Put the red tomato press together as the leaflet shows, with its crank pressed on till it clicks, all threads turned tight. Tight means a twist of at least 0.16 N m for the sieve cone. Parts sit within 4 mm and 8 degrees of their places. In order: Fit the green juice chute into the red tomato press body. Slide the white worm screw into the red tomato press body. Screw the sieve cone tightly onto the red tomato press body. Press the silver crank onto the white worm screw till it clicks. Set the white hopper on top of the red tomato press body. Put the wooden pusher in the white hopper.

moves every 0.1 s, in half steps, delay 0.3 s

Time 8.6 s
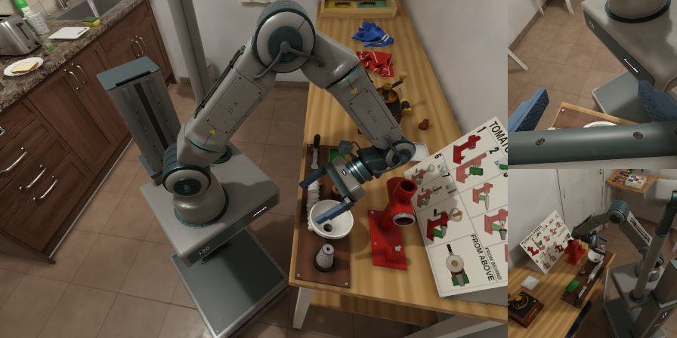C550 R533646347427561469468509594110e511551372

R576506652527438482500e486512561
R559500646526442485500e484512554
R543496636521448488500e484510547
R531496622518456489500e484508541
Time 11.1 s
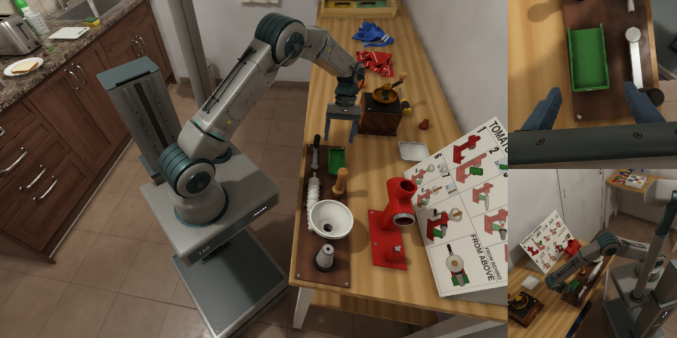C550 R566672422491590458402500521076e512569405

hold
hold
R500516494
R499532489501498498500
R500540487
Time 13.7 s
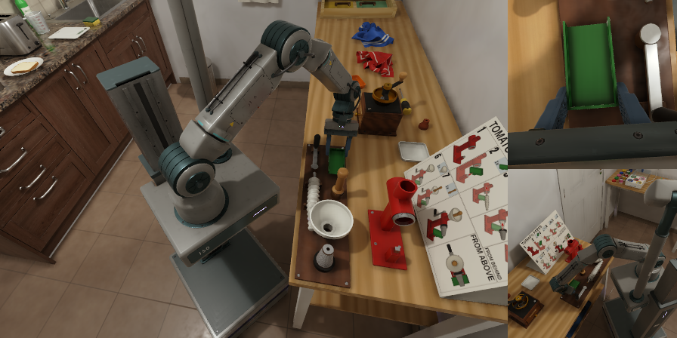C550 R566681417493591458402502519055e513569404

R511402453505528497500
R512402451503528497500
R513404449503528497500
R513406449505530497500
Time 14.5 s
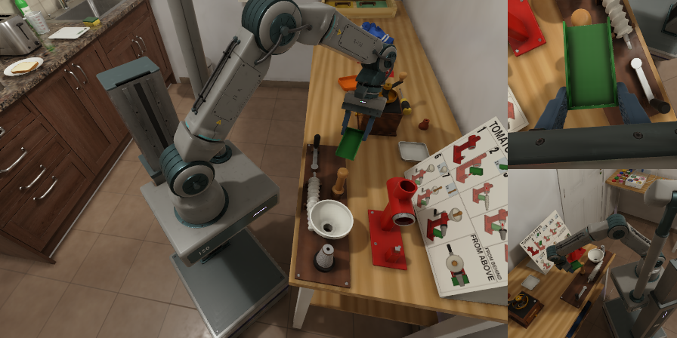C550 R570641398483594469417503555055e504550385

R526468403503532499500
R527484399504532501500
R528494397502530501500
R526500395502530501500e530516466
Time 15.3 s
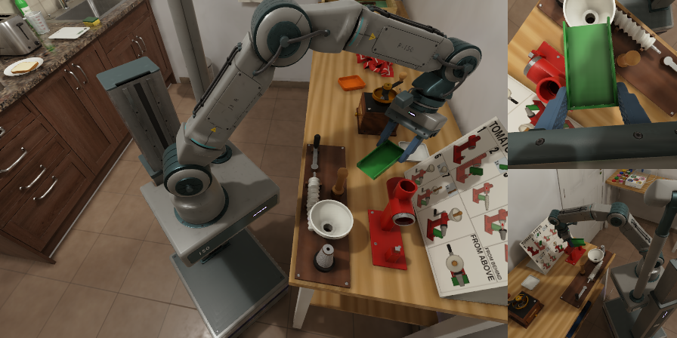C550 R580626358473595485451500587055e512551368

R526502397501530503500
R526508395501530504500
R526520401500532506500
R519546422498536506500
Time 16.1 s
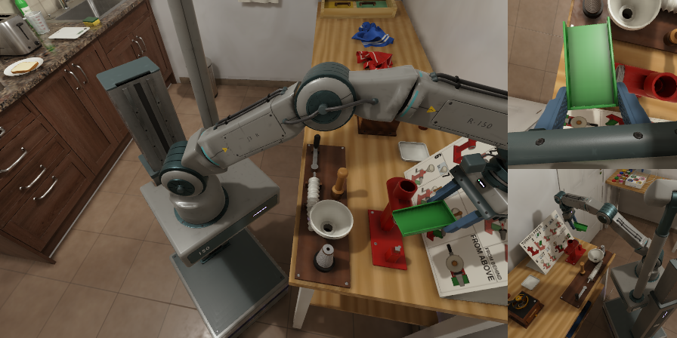C550 R591634317464593500496499600055e530573344

R501588511499516504500e522542505
R502568513499508502500
R502546513
R500522506
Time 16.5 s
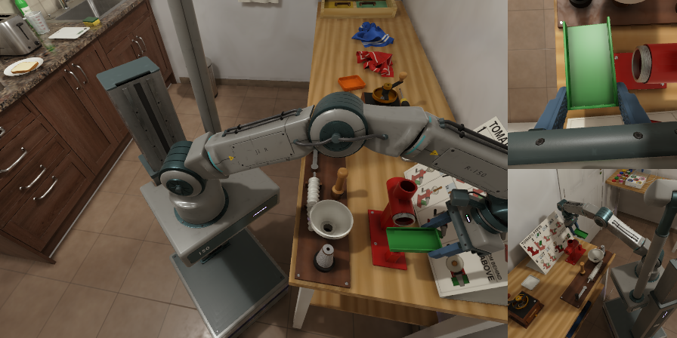C550 R592655316460592507517500599055e535583343

R499508502
hold
hold
R497506508499502502500
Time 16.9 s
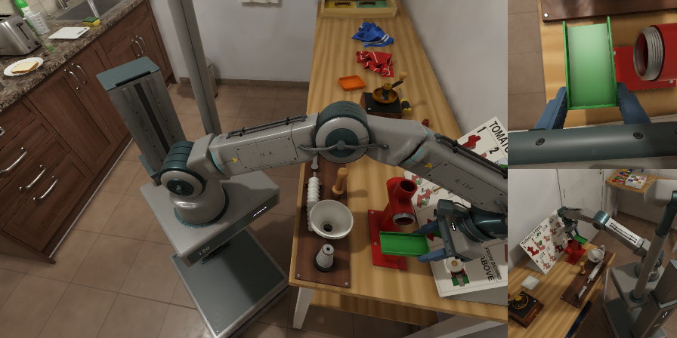C550 R592664317460591507519501598055e536586344

R494512513
R496516511
R499516504498500499500
R500518500
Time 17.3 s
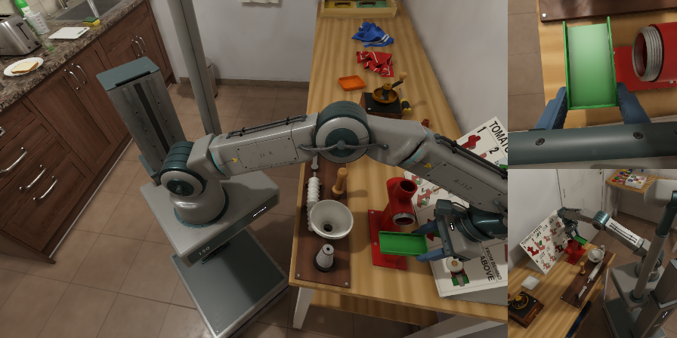C550 R591665319459591507520501598055e537586345

R498516499
R500516500
R500514500
R500508500
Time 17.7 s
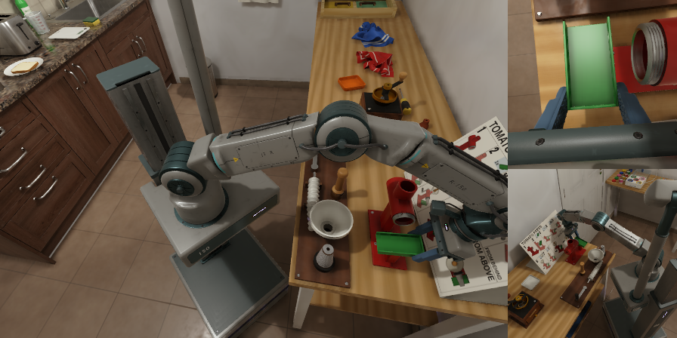C550 R591669319459591506519502598055e537587345

hold
hold
R500500500500500500510
hold
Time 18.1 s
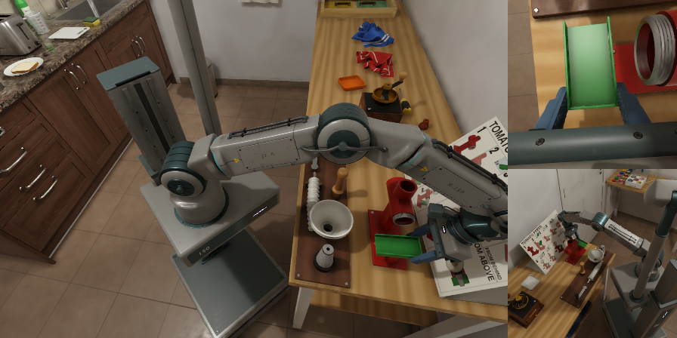C550 R591671319460591506519502598055e537588345

hold
R498500499
hold
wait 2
R509478499
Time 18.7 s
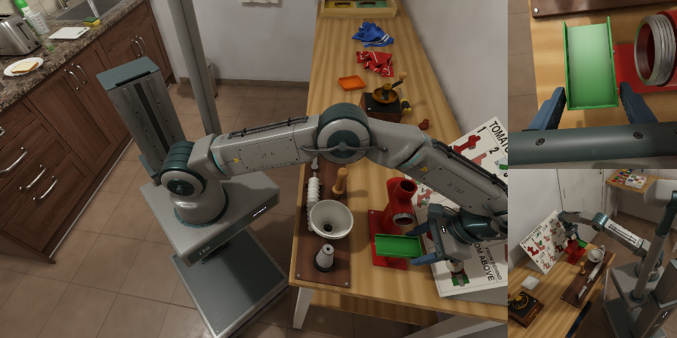C550 R591671319460591506519502598065e537588345

R518454497502498501495
R518432496505490497500
R512418496507478492500
R504412499510472489500
R496418505510468489500
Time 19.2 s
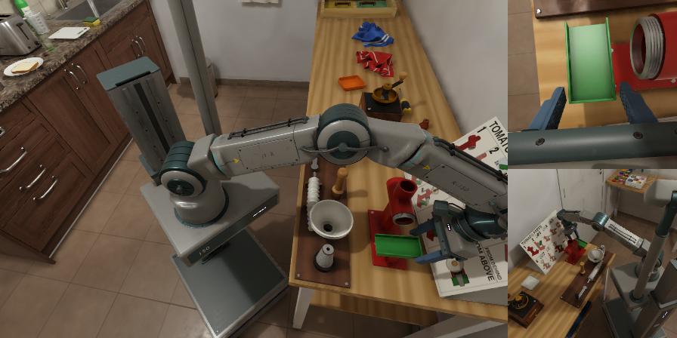C550 R594665319459591507518501598065e537588344

R483434513510466489500
R470450526510466489500
R455468540510466489500e448416536
R444484549508466490500
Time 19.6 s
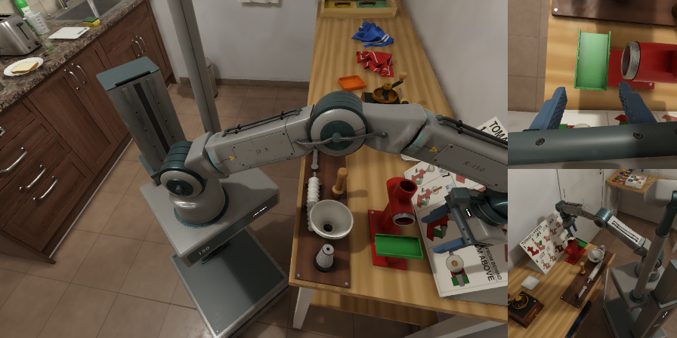C550 R594645320466594505493492599060e531574345

R435494556508466490500
R431498557508464490500
R431500557508464490500
R431500557506466489500
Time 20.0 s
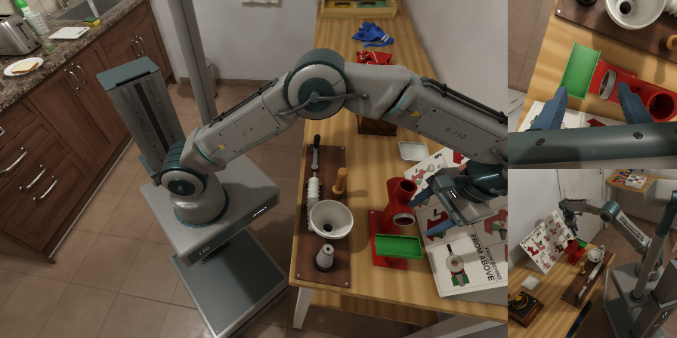C550 R584641328472596503470488595060e518556352

R431498557506466489500
R431500557506464489500
R433504556505464491500
R434510552503464491500
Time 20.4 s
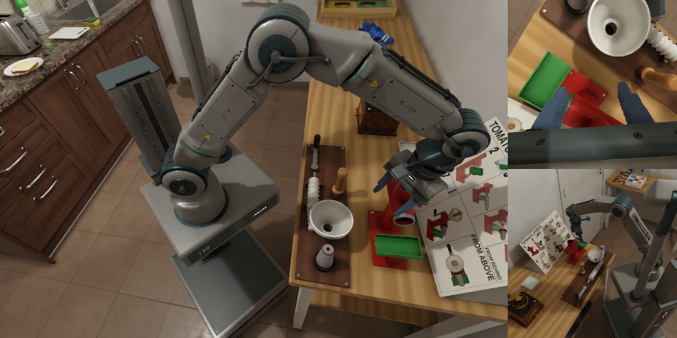C550 R569641341480598502445487583060e502543356

R438520549503466491500
R443530546503466491500
R448542542503464492500
R453554539503464492500
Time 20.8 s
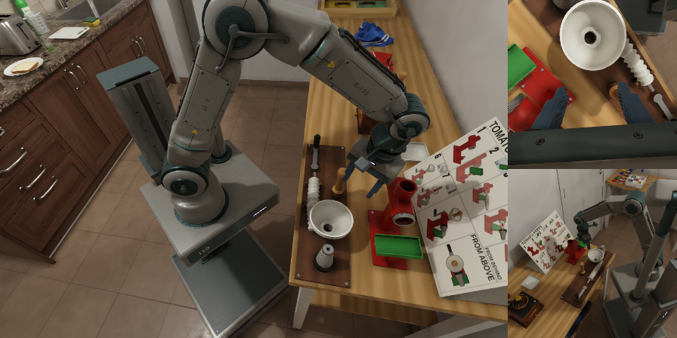C550 R555643352487599501424490564060e488535358

R456562538501464490500
R457568534501464490500
R462572532501468492500e520508517
R468570527500474494500
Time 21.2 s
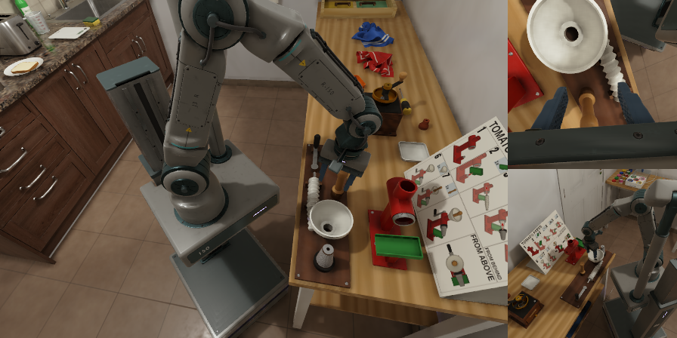C550 R543655363495600499408495538060e484534360

R480560516499484496500
R492544506501494498500
R498524499
R500508500
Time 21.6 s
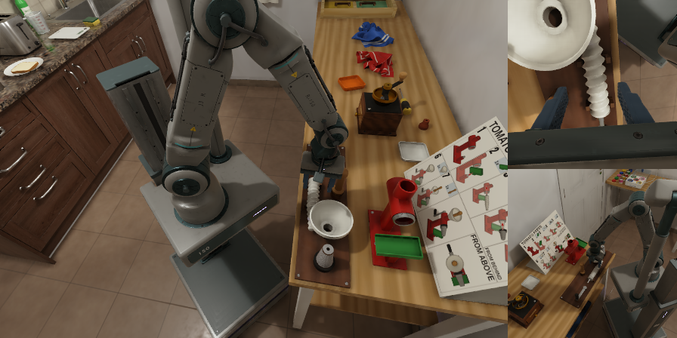C550 R536670368500600499402500520060e490536363

hold
hold
R503518499
R503538499501500498500
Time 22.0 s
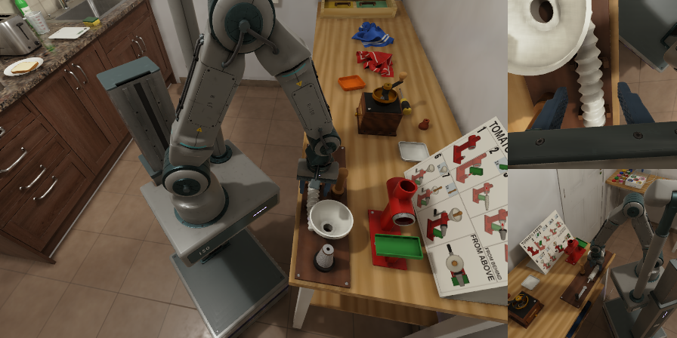C550 R536673369500600499402500519060e493538363

R503548499
R503544499501500498500
R502536501
R500528500
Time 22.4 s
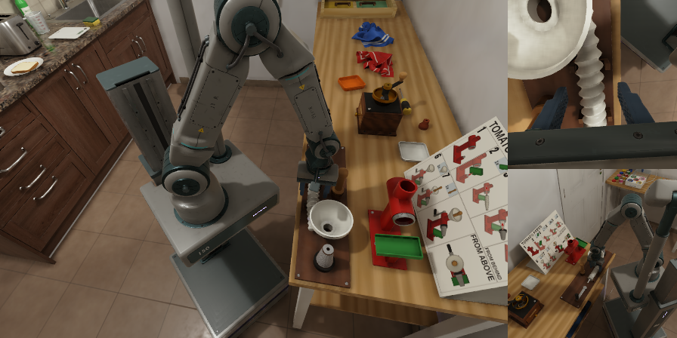C550 R537678368500600499402501519060e499541364

hold
R498504499
hold
R500500500500500500460
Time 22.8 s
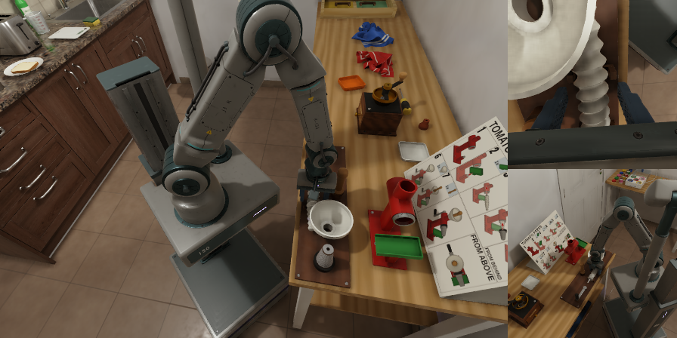C550 R537686368501600499402501519060e504545364

R500500500500500500460
R500500500500500500460
R500500500500500500490
R500500500500500500490
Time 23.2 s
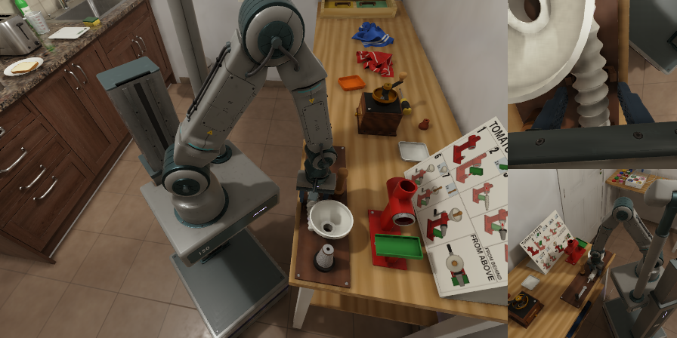C550 R537686368501600499402501519040e504545364

R500500500500500500490
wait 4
R497486509
R493474521
R487466525
R484464524
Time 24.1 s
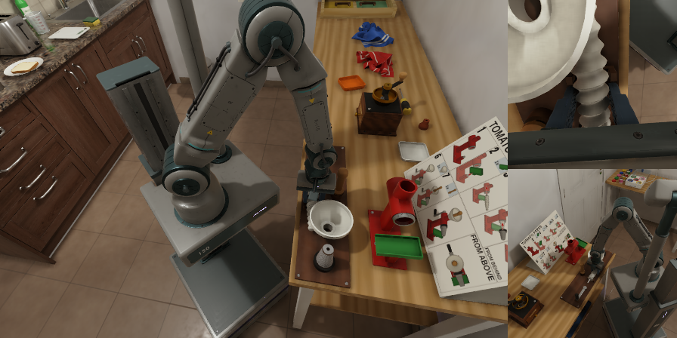C550 R537686368501600499402501519038e503544365

R483464520
R481462513
R480460508
R484458503
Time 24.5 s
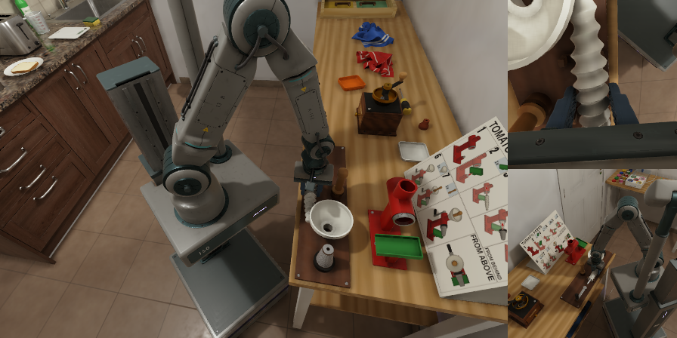C550 R534677374501600499402501519038e495539367

R498450487
R516442465
R533438446
R545440433
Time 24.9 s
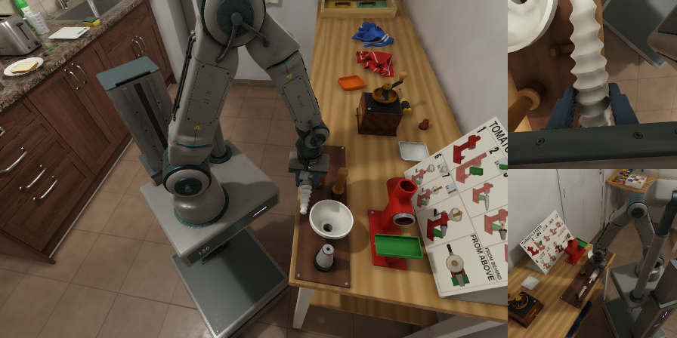C550 R531670375501600499402501519038e485534365

R553446423e489496482
R556456420499500497500
R557470418
R559482412
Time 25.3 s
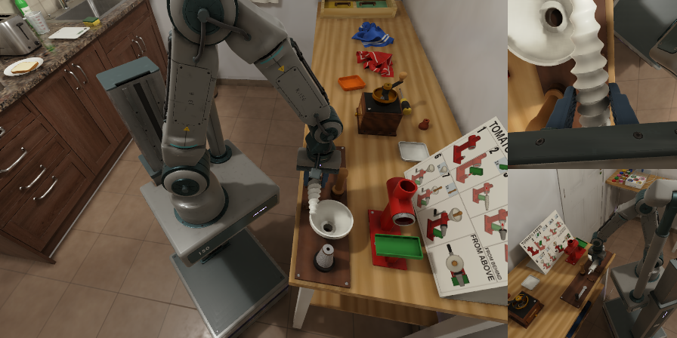C550 R540655360501600500402501519038e479532359

R559492410
R561498411501500498500
R561500411
R559500410
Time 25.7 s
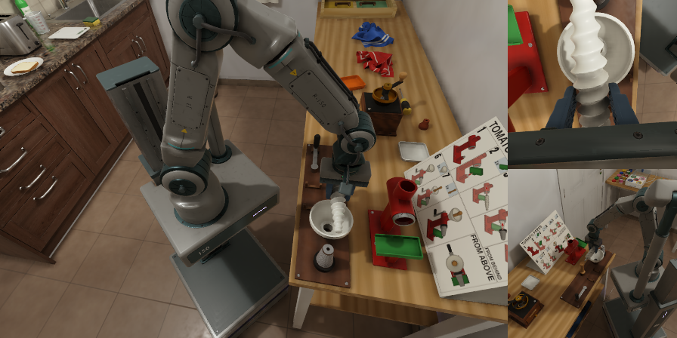C550 R550651344502600499402502519038e486534354

R559500412
R559500412e549532466
R561498411499500497500e549536466
R560502413e547540461
